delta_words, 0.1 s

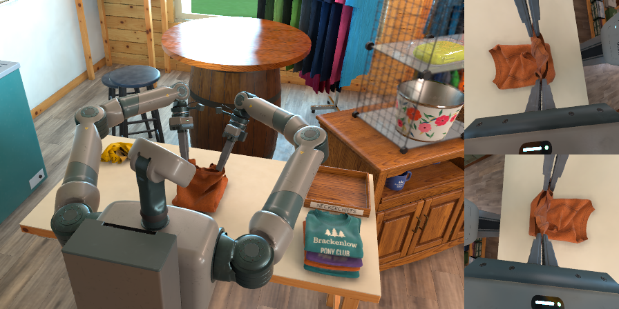R -23 910 1293, -35 87 -35, 25 45 86, 4. L -156 910 1332, 11 86 -49, -25 -46 -85, 4. Base. Camera 1045, 1 55 83, 100 -2 0

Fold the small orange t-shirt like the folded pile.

R right 7 down 22 away 23 tipnear 3 tipleft 1 close 1 L right 8 down 22 away 24 tipnear 2 tipleft 1 close 4 B500500500
